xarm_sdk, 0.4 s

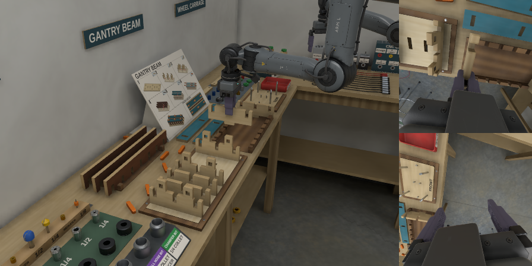R 533 -197 1125, 0 0 -100, -43 -90 0, 94. L 350 394 1008, 0 0 -100, 63 -77 0, 11. Base. Camera -703 1037 1551, 80 -39 -46, -44 -90 -1
right.set_servo_cartesian([533.5, -196.8, 1125.1, -180.0, 0.1, -25.7])
right.set_gripper_position(850)
left.set_servo_cartesian([350.2, 393.9, 1008.0, 179.8, 0.1, 39.4])
left.set_gripper_position(102)
base.move(0.0, 0.0, 0.0)

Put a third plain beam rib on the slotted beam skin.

right.set_servo_cartesian([533.8, -196.5, 1125.1, -180.0, 0.0, -25.7])
left.set_servo_cartesian([282.5, 488.7, 1025.1, 180.0, 0.0, 39.5])
left.set_gripper_position(3)
base.move(0.0, -0.1, 0.0)
